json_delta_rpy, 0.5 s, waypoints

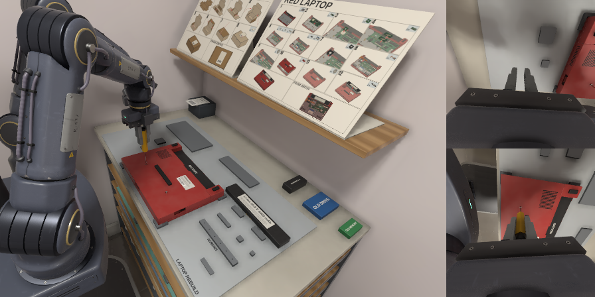R 366 89 149, 1 0 -100, 97 22 0, 16. L 420 323 103, 0 0 -100, 0 -100 0, 15. Base. Camera 134 -632 620, 53 64 -55, 81 -58 10

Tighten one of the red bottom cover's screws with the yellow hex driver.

{"right": {"position": {"x": 2.0, "y": -0.3, "z": -1.7}, "rotation": {"roll": 0.5, "pitch": 0.3, "yaw": -67.5}, "grip": 0.00}, "left": {"position": {"x": 0.1, "y": 0.1, "z": 0.0}, "rotation": {"roll": 0.0, "pitch": -0.1, "yaw": 0.0}}, "base": {"forward": -0.1, "left": -0.1, "turn_left": 0.0}}
